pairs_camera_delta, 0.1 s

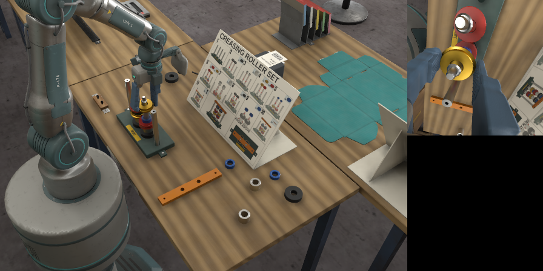R -170 -113 1453, -5 72 69, 84 -34 42, 55. Base. Camera 1111, 0 -70 -71

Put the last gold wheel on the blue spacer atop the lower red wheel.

position x=+0 y=+21 z=+21 rotation rx=+0.1 ry=-0.1 rz=+0.0 grip=-9 | base forward=+0 left=+0 turn_left=+0.0
